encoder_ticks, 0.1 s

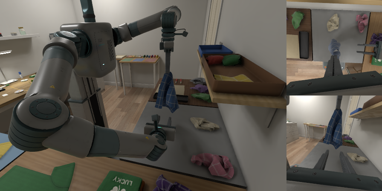R joints 63 60 -101 94 -8 48 -122, 513 -189 931, 0 97 -26, 100 0 0, 46. L joints 107 18 -97 112 -76 83 102, 500 9 1130, 0 1 -100, 19 -98 0, 2. Torso joints 793. Camera 591 -769 1377, -27 85 -46, 96 28 -5
2764,2733,894,3121,1952,2592,664,46,3266,2258,942,3319,1185,2990,3209,2,793

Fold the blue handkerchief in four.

2764,2728,895,3122,1951,2585,667,46,3274,2258,932,3319,1191,2982,3330,1,793
